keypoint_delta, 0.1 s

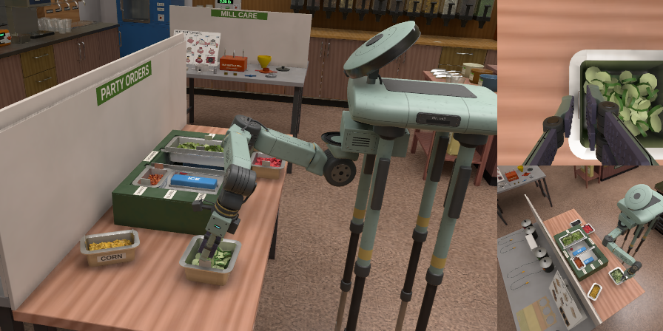R -82 721 1046, -33 94 7, 19 0 98, 14. Base. Camera 829, 2 40 92, 100 -5 0

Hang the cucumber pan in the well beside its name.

R500522502500499496499500496 B500500500
